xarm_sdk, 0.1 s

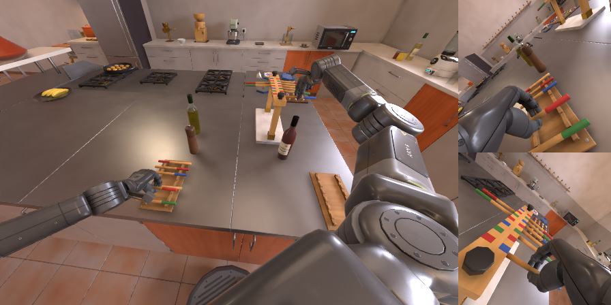R 555 -697 262, 16 -11 -98, 79 -58 19, 7, tips 14 36 124, 23 57 125, 6 58 125, -10 42 56, -22 41 51. L 497 61 72, 16 -10 -98, -81 56 -19, 7, tips 15 -36 124, 24 -58 125, 7 -58 125, -10 -43 55, -22 -42 51. Base. Head -28 45. Camera 64 -41 607, 62 -33 -71, -47 -88 0
right.set_servo_cartesian([555.4, -697.2, 261.8, 168.8, -0.2, 54.1])
right.set_gripper_position(62)
right.move_thumb(14.3, 35.5, 123.7)
right.move_index(23.0, 57.1, 125.4)
right.move_middle(6.3, 58.0, 124.9)
right.move_ring(-9.8, 42.5, 55.8)
right.move_little(-21.9, 41.4, 51.2)
left.set_servo_cartesian([497.4, 60.7, 72.0, -169.1, 0.2, -124.5])
left.set_gripper_position(64)
left.move_thumb(15.0, -35.8, 124.3)
left.move_index(24.0, -57.9, 125.1)
left.move_middle(6.6, -58.2, 125.0)
left.move_ring(-9.8, -42.9, 55.5)
left.move_little(-21.8, -42.0, 50.7)
base.move(0.0, 0.0, 0.0)
head.move(-28.2, 45.0)

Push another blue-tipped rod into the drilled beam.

right.set_servo_cartesian([558.4, -692.3, 262.0, 168.9, -0.2, 54.1])
right.set_gripper_position(0)
right.move_thumb(16.0, 48.4, 119.2)
right.move_index(21.6, 49.1, 122.4)
right.move_middle(5.7, 52.4, 122.5)
right.move_ring(-9.9, 42.3, 55.9)
right.move_little(-21.2, 40.6, 52.1)
left.set_servo_cartesian([497.3, 60.6, 72.1, -169.1, 0.2, -124.5])
left.set_gripper_position(0)
left.move_thumb(16.4, -47.7, 120.4)
left.move_index(22.8, -52.1, 123.2)
left.move_middle(5.5, -52.7, 123.0)
left.move_ring(-10.1, -42.4, 56.0)
left.move_little(-21.4, -42.0, 50.7)
head.move(-28.1, 45.0)
